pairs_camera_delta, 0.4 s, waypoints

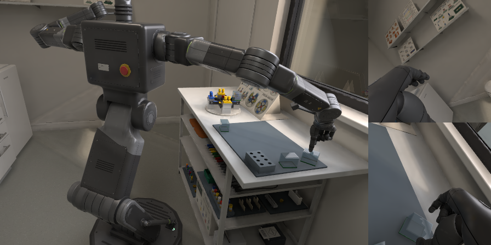R 513 90 950, -4 91 42, 61 -31 73, 34, tips 15 13 124, 15 80 125, 7 43 74, -10 40 66, -21 39 59. L -532 -566 1438, -33 54 78, 40 82 -40, 96, tips 15 12 123, 21 -106 124, 4 -106 125, -13 -107 122, -28 -104 102. Base. Camera 1367, 4 -91 -41

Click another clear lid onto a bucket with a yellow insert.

R: position x=+2 y=+6 z=-2 rotation rx=-0.4 ry=-0.3 rz=-0.3 grip=-1 thumb thumb_x=+0 thumb_y=+0 thumb_z=+0 middle middle_x=+0 middle_y=+1 middle_z=-1 ring ring_x=+0 ring_y=+0 ring_z=+0 little little_x=+1 little_y=+0 little_z=-1 | L: position x=-1 y=+0 z=+1 | base forward=+0 left=+0 turn_left=+0.0
